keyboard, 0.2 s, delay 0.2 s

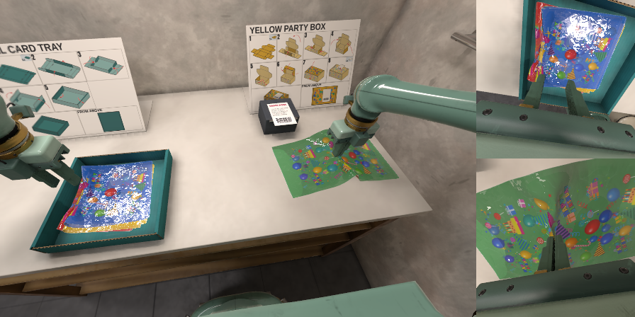R 310 462 373, 1 100 0, 98 -1 20, 2. L -399 378 222, 0 100 0, 99 0 11, 36. Base. Head -8 53. Camera 1293, 0 80 60, 100 0 0

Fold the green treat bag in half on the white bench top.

R> a2 r46 e1 x1 L> f2
